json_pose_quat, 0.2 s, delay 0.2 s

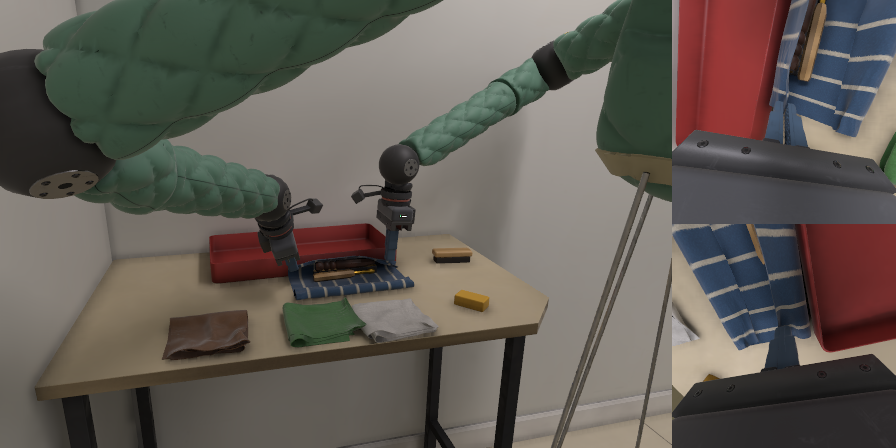R 643 -58 48, 3 6 -100, 88 -47 0, 0. L 740 148 49, 31 -46 -83, -80 34 -49, 5. Base. Camera -55 697 417, 73 -62 -28, -65 -76 0
{"right": {"position": [0.643, -0.058, 0.048], "rotation": [0.018, -0.857, -0.515, -0.029], "gripper": 0.000}, "left": {"position": [0.740, 0.148, 0.049], "rotation": [0.014, -0.493, 0.820, -0.291], "gripper": 0.005}, "base": [0.000, 0.000, 0.000]}

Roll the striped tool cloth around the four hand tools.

{"left": {"position": [0.739, 0.150, 0.049], "gripper": 0.013}}
